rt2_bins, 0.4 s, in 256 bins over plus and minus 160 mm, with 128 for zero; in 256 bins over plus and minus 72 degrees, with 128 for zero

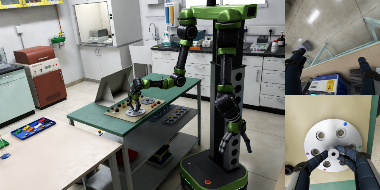R 557 -265 36, -1 1 -100, -46 89 1, 16, tips 0 -17 144, 12 18 146, -12 15 145. L 371 635 126, 25 28 -93, -95 23 -19, 126, tips 0 75 145, 12 -74 147, -12 -74 147. Base. Camera 1110 1389 848, -33 -87 -37, -92 39 -9

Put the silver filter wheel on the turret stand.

0 128 128 128 128 128 136 208 128 114 133 128 140 131 128 139 131 128 128 128 128 128 128 0 128 128 128 128 128 128 128 128 128 128 128 128
